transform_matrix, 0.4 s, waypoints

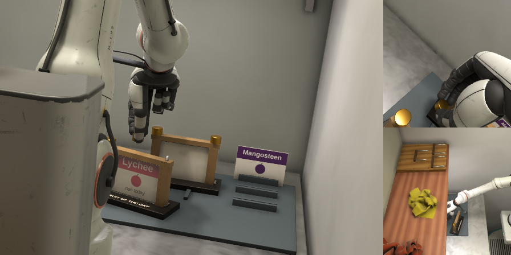R 671 25 149, 11 3 -99, 97 23 11, 16, tips 21 48 176, 34 86 178, 9 85 178, -14 61 79, -31 59 72. Base. Camera -702 -247 563, 96 11 -27, 14 -98 12
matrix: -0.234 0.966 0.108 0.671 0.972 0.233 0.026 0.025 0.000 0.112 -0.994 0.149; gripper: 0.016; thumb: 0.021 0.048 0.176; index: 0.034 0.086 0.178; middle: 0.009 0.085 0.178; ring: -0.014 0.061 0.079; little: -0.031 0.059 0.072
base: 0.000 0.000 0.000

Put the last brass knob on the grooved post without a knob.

matrix: -0.662 0.745 0.084 0.632 0.750 0.657 0.079 -0.007 0.003 0.115 -0.993 0.168; gripper: 0.002; thumb: 0.022 0.061 0.173; index: 0.033 0.080 0.176; middle: 0.008 0.079 0.175; little: -0.030 0.059 0.072
